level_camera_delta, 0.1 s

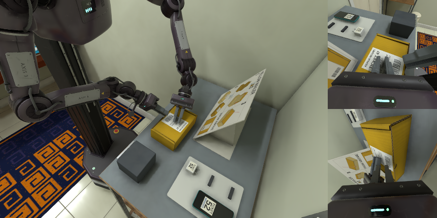R 34 580 523, 83 54 -14, -43 78 46, 13. L 94 602 497, -26 63 -73, -94 1 34, 12. Base. Camera 682, 4 72 69, 100 -5 0

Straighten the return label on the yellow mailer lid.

R495496500 L499507502502500500500 B500500500
